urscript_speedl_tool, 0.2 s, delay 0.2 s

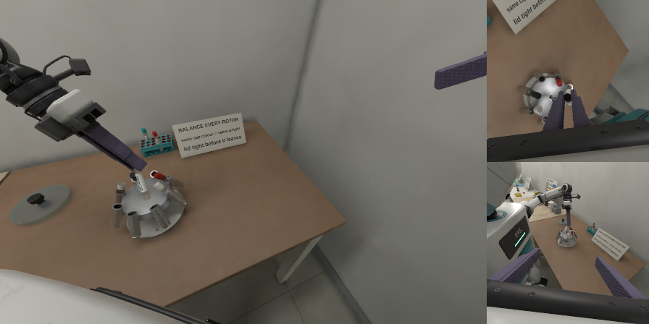R 249 58 162, -86 48 19, 26 8 96, 128. L -256 272 277, 45 89 2, 85 -42 -30, 15. Base. Camera 473, 0 69 73, 100 0 0

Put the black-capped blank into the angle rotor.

speedl(in_tool([0.000, 0.000, 0.000, 0.00, 0.00, 0.00]), a=5) # right
rq_move(0) # right
speedl(in_tool([-0.002, 0.001, 0.002, -0.01, -0.01, 0.01]), a=5) # left
rq_move(236) # left
set_base([0.000, 0.000, 0.00])
